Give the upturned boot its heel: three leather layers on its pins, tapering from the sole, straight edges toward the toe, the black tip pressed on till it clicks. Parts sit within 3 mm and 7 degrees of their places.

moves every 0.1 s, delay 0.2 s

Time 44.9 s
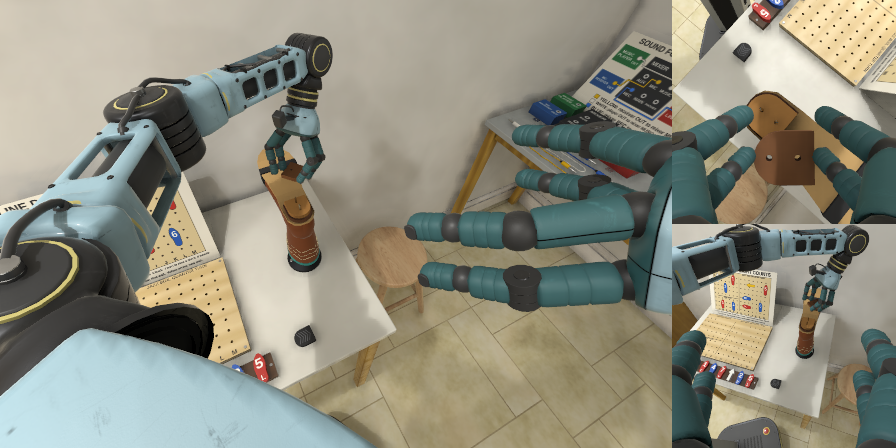C553 R528540285439551561572504569112t519434631i519566631m481566631r481434631e617558227 L480615371476588459414500550044t519530631i519470631m481469631r481532631e445561333

L513509490500536500500
L508508491500533500500
L503505492500527500500r500491499
L500503494500519500500m500508499
L499501496500511500500
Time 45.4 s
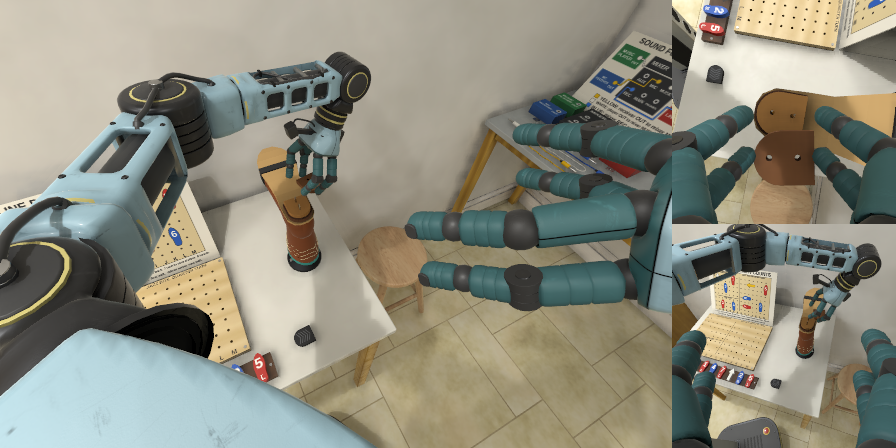C553 R528539285439551561572504569112t519434631i519566631m481566631r481434631e617558227 L484619368459588476448500585044t519530631i519470631m481469631r481532631e447560334

Lr500491499
hold
Lr500491499
hold
hold
Lm500509499
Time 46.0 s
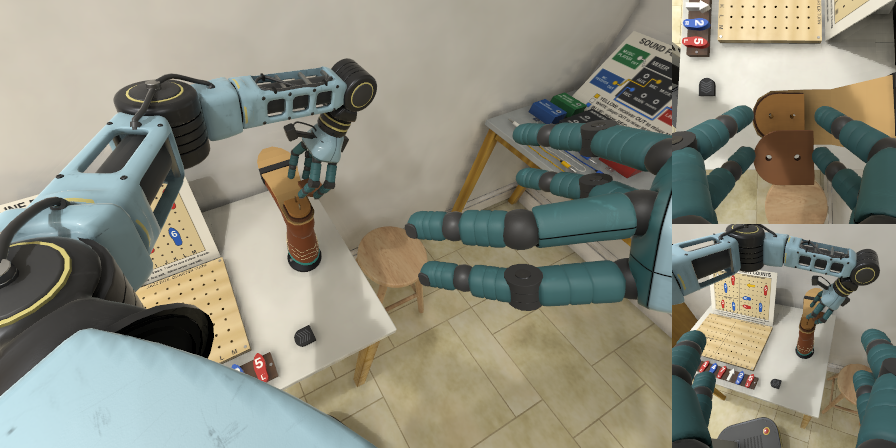C553 R528539285439551561572504569112t519434631i519566631m481566631r481434631e617558228 L484619368457588479456500590044t519530631i519470631m481469631r481531631e447560334

L499499498
Lr500490499
hold
L500499498
hold
Lm500510499
Lr500490498
L498499498
L493500495m500510498
L487502492500501500500
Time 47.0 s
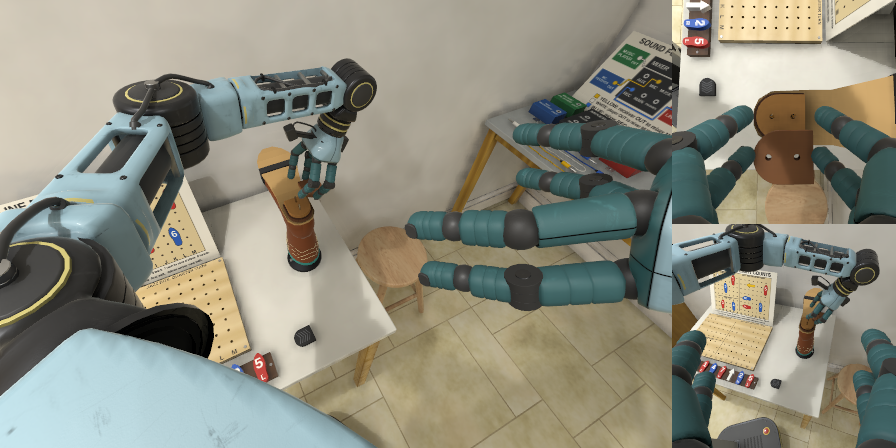C553 R528539285439551561572504569112t519434631i519566631m481566631r481434631e617558227 L484619368457588479456500590044t519530631i519470631m481468632r481531632e446560334

L482504490m500511498
L481506489
L483506491500501500500r500490497
L487506493
L492504495
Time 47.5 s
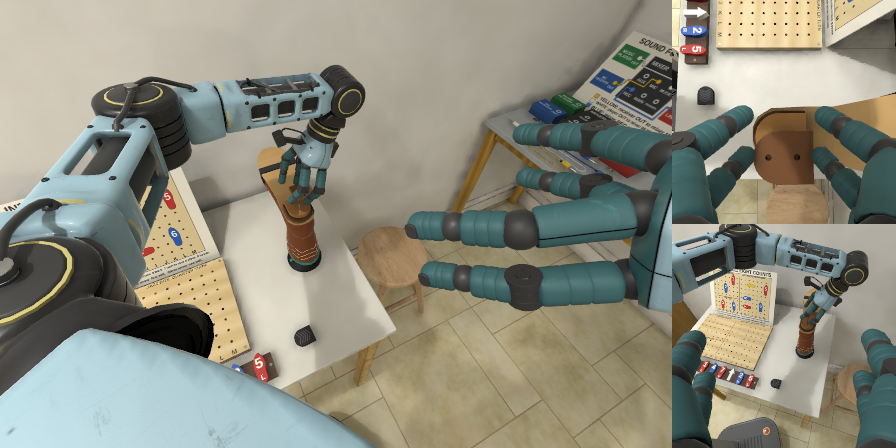C553 R528539285439550561572504569112t519434631i519566631m481566631r481434631e617558228 L478621364457588480457500590044t519530631i519470631m481469631r481531631e439560332

Lm500511497
hold
Lr500490498
hold
Lm500511498
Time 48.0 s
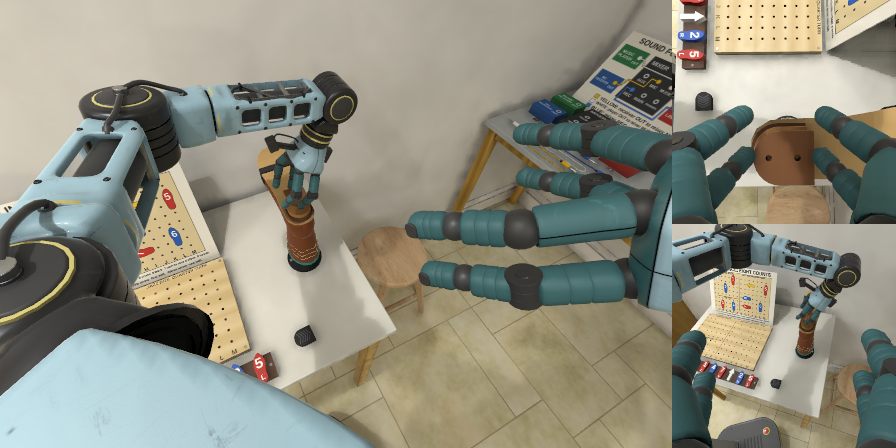C553 R528539285439551561572504569112t519434631i519566631m481566631r481434631e617558228 L476622363457588480458500591044t519530631i519470631m481469631r481531631e437560332

hold
L500500499
L500501499
L500503499r500489499
L500504499
L500505499
L500505499
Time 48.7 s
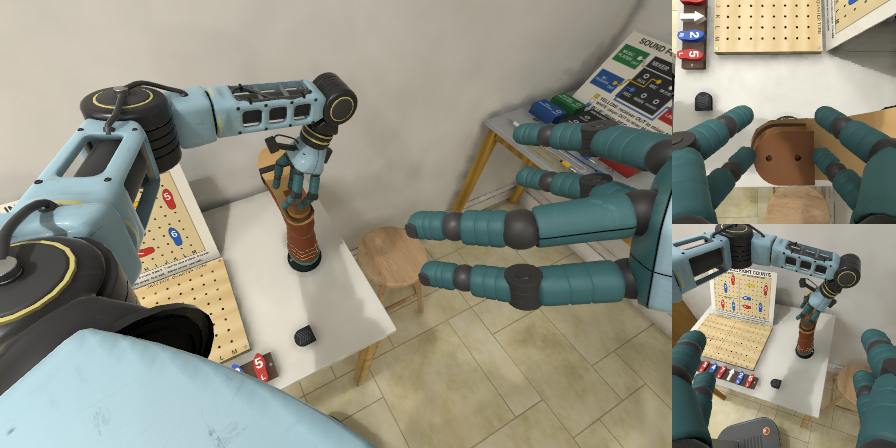C553 R528539285439551561572504569112t519434631i519566631m481566631r481434631e617558228 L476623364457588480458500591044t519530631i519470631m481469631r481531631e437561332

L500505499m500511499
L500505498
L500505498
L500505498
L500504499r500488498
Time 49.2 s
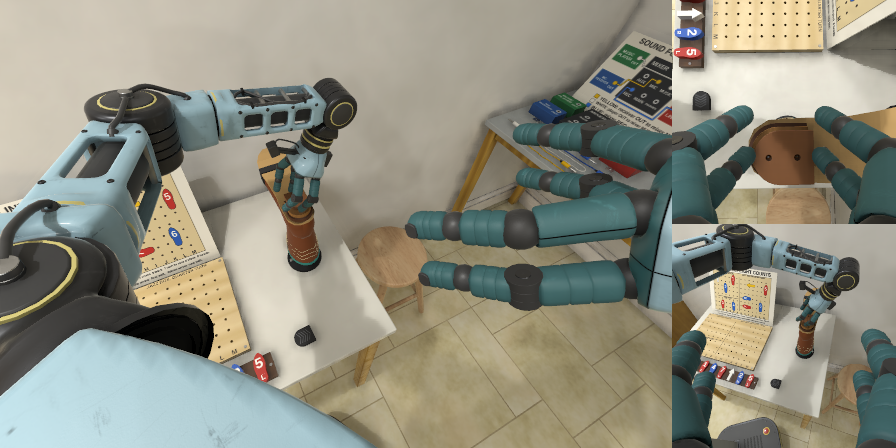C553 R528539285439551561572504569112t519434631i519566631m481566631r481434631e617558228 L476626364457588480458500591044t519530631i519470631m481469631r481531631e438562332

L500504499
L500503499
L500503498m500512498
L500503498
Lr500488497
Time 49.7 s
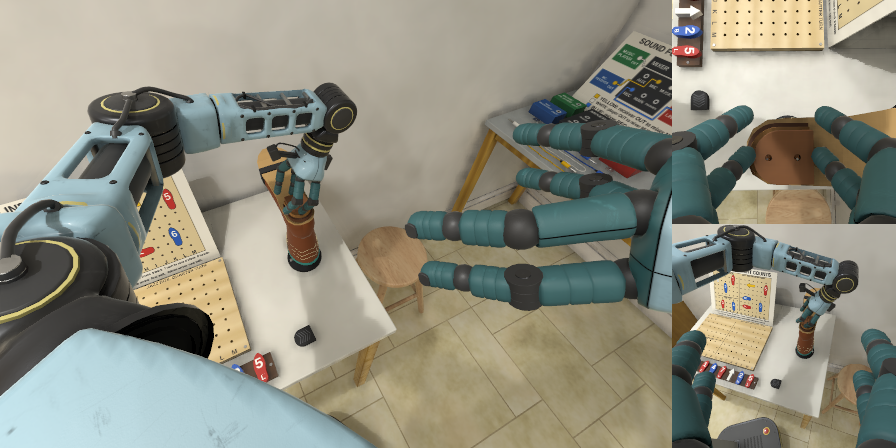C553 R528539285439551561572504569112t519434631i519566631m481566631r481434631e617558228 L476628364457588480458500591044t519530631i519470631m481469631r481531631e438562332

L500501499
Lm500512497
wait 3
Lr500488498
Lt500508500i500493500m500504499r500496499
Lm500503499r500497499
Lt500506500i500494500m500502499r500498499
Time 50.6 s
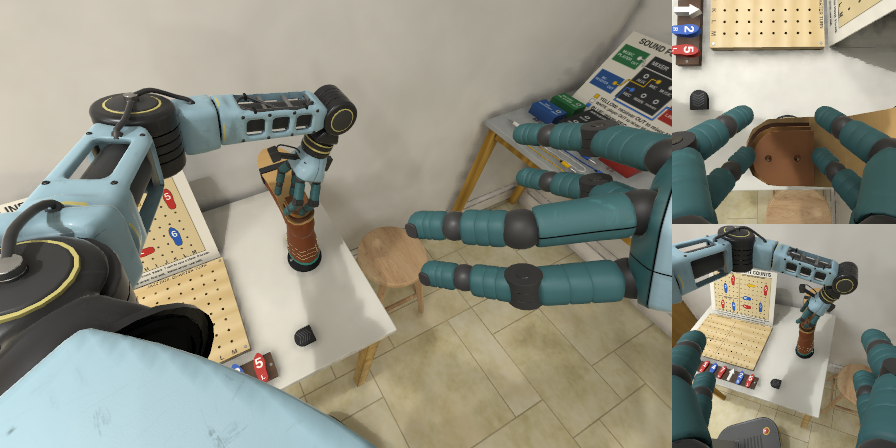C553 R528539285439550561572504569112t519434631i519566631m481566631r481434631e617558228 L476628364457588480458500591045t519531631i519469631m481469631r481531631e438563332

Lm500501500r500499500
Lm500501500r500501500
Lm500499500r500501500
L501495499500504500500m500499500r500502500
L505487500500510500500m500498500r500503500
L510478500500518501500m500497501r500504501
L514472498499525502500m500496501
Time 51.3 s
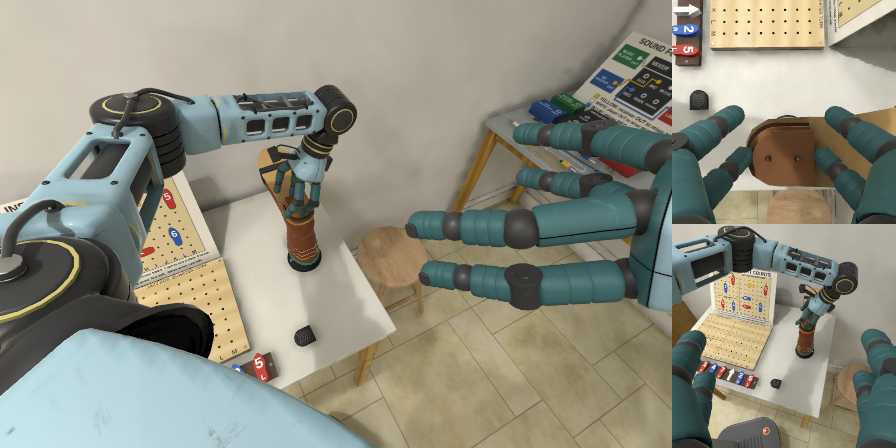C553 R528539285439551561572504569112t519434631i519566631m481566631r481434631e617558228 L476628364457588481460500592059t519538631i519463631m481467631r481533630e438562332

L516470495499531502500r500503500e508485504
L517473493500534502500m500498500e507481504
L516478490500535502500r500501500e505481503
L515484487500535503500e503484502
L513489484500535503500e498491500
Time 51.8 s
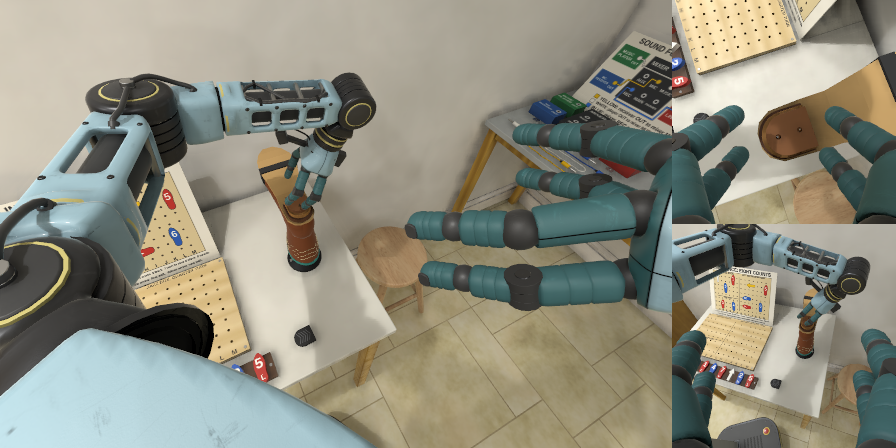C553 R528539285439550561572504569112t519434631i519566631m481566631r481434631e617558227 L482617363451587500498500600059t519538631i519463631m481463631r481538631e440556333

L512494482500535503500e497493500
L510498480501535502500e495496499
L509502479501535502500
L508505477501535502500
L507508476501535502500
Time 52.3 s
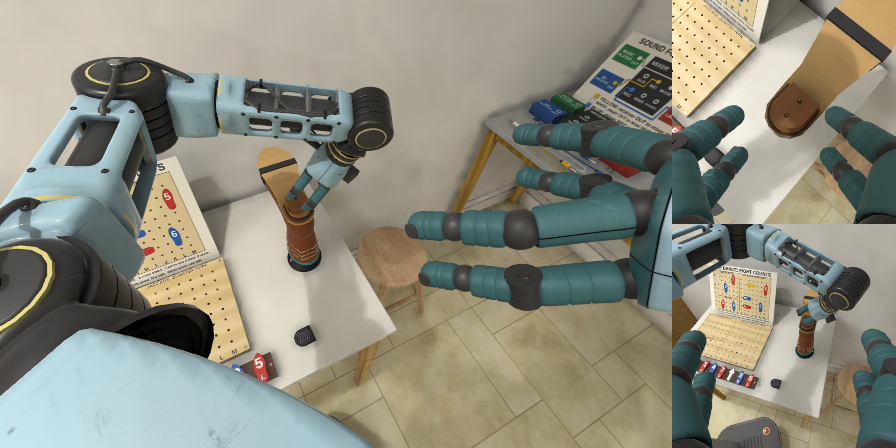C553 R528539285439551561572504569112t519434631i519566631m481566631r481434631e617558228 L488613358454585526548499588059t519538631i519463631m481462631r481538631e438552333

L506512474501535501500
L504515473501535501500
L502519472502535501500
L501522471502535501500
L500526469502535501500
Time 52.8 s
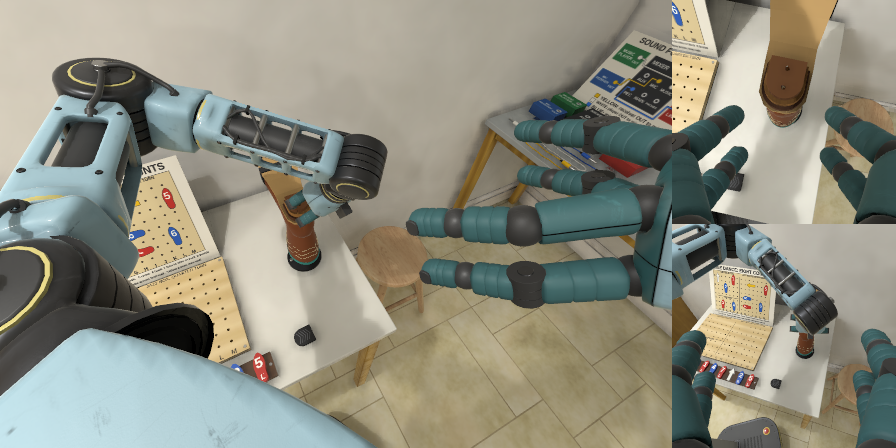C553 R528539285439550561572504569112t519434631i519566631m481566631r481434631e617558228 L491617349469583546582500557059t519538631i519463631m481462631r481538631e434553332

L499529468502535500500
L497532467502536500500
L495535467502536500500
L493539466502536500500
L492543466502535499500
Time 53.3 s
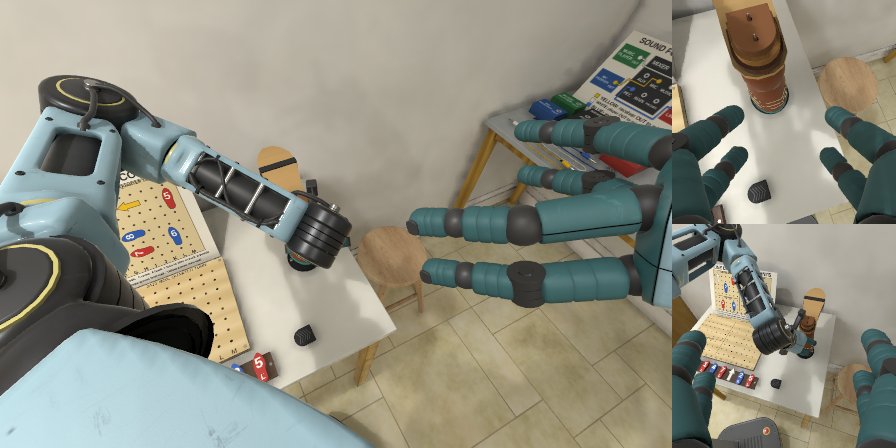C553 R528539286439550561572504569112t519434631i519566631m481566631r481434631e617558228 L491630336498581559600500504059t519538631i519463631m481462631r481538631e424558327

L490547465502535499500
L489552465501536498500e475515480
L487556466501536498500e477517479
L485559468501536498500e482517481
L484562471502535498500e490519486
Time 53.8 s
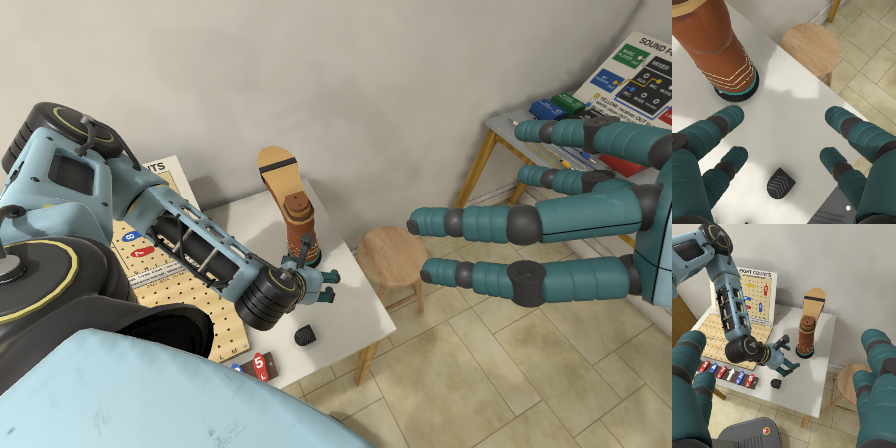C553 R528539286439550561572504569112t519434631i519566631m481566631r481434631e617558228 L489649323528579554589500455059t519538631i519462631m481462631r481538631e416565321

L485564476501535498500e498521490
L488560481501532499500e503521494
L491551488500527499500
L495536494500519500500
L497520498500511500500
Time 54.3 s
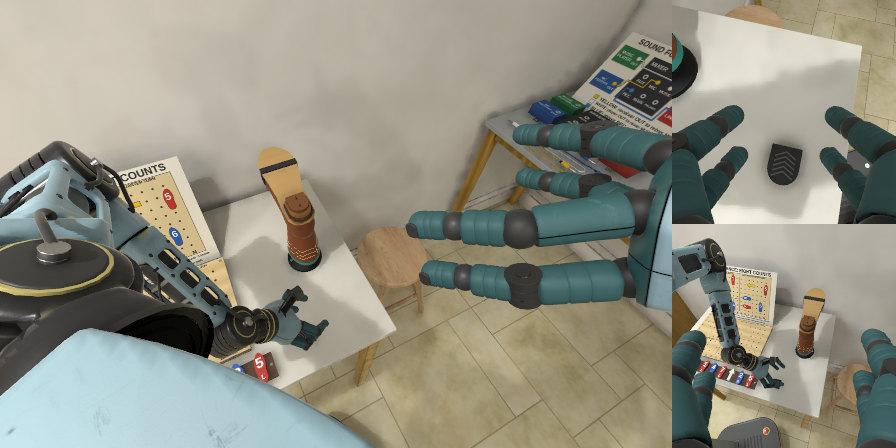C553 R528540286439551561572504569112t519434631i519566631m481566631r481434631e617558228 L485675312553577537557500418059t519538631i519462631m481462631r481538631e415574317

hold
L499502499
hold
hold
hold
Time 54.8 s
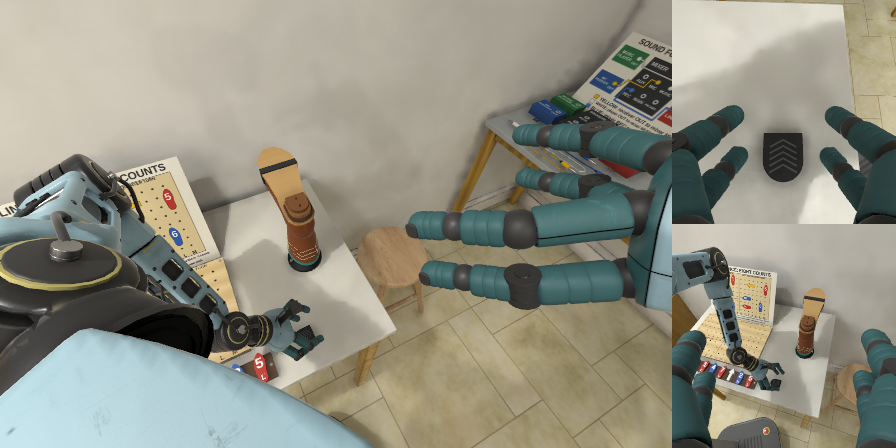C553 R528540286439551561572504569112t519434631i519566631m481566631r481434631e617558228 L484682311558576529546500411059t519538631i519462631m481462631r481538631e416576317

hold
L500500500
hold
L500500500
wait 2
L501505500t500497500i500504500m500504500r500496500
L502510500t500488498i500518497m500518497r500482497
L503515499t500496499i500507499m500507499r500493499
L502517499500499501500t500486497i500520495m500520495r500480495
L501515499t500503501i500493501m500494501r500506501
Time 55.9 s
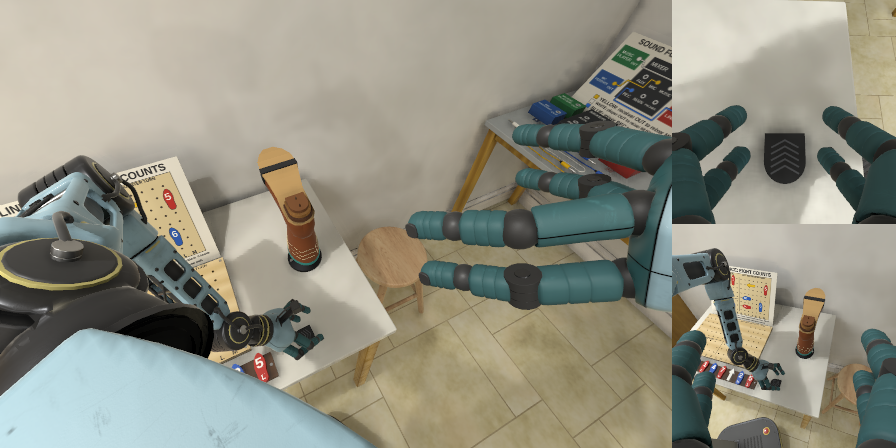C553 R528540286439551561572504569112t519434631i519566631m481566631r481434631e617558228 L485684312558576529546500411043t519531630i519471630m481471630r481529630e418578317

L500512499
Lm500488502r500512502
L500505499i500495501m500489502r500507501
Lm500496500r500503500
hold
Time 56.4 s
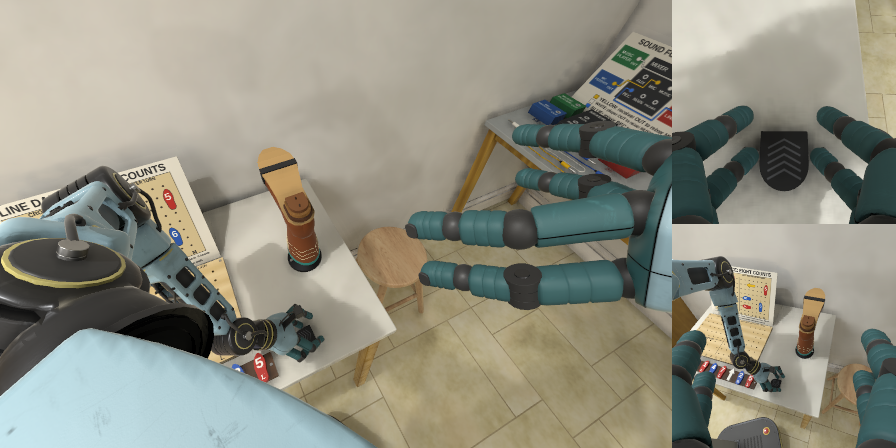C553 R528540286439550561572504569112t519434631i519566631m481566631r481434631e617558228 L485689312557577530547500412048t519532631i519468631m481470631r481531631e421582317

hold
Lt500489500i500511500m500507501r500490501
Lt500497500i500506499m500505500r500495500
Lt500487497i500520495m500521495r500479495
Lt500477492i500534485m500538485r500463485
Lt500471488i500540478m500544477r500456477
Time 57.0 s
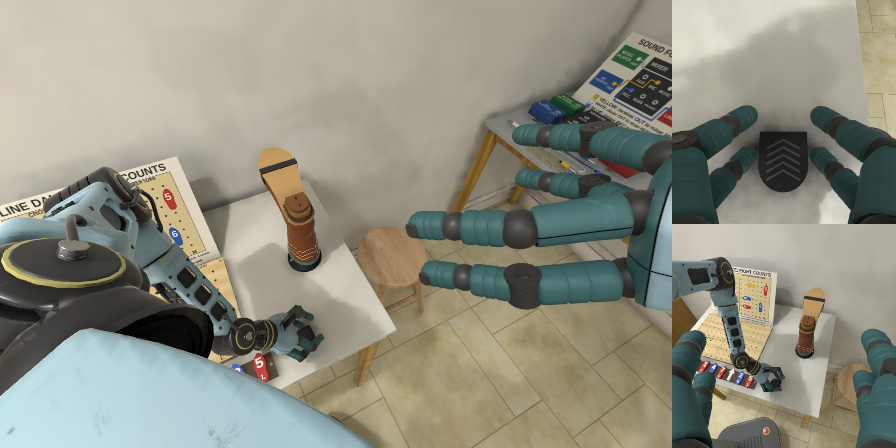C553 R528540286439550561572504569112t519434631i519566631m481566631r481434631e617558228 L485689312557577530547500412034t519526630i519476630m481473630r481527630e421582318

Lt500483492i500525486m500540480r500460480
L500494501500499500500t500514506i500479510m500503501r500497501
L501484503500495500500t500515506i500477510r500496501
L503468509500489500500i500479508m500504501r500495501
L507454516501482500500t500505502i500490503m500506500r500493500
